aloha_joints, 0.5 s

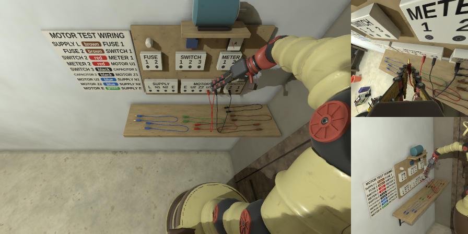R joints 21 -5 21 96 40 67 -51, 563 -33 282, 30 51 -80, 31 -85 -42, 11. Torso joints 120. Base. Camera 48 187 742, 59 -2 -81, -4 -100 0
[0.375, -0.092, 0.358, 1.679, 0.691, 1.177, -0.886, 0.09, 0.120, 0.000, 0.000, 0.000]

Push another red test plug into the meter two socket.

[0.560, 0.056, 0.287, 1.519, 0.777, 1.454, -0.669, 0.00, 0.120, 0.000, 0.000, 0.000]
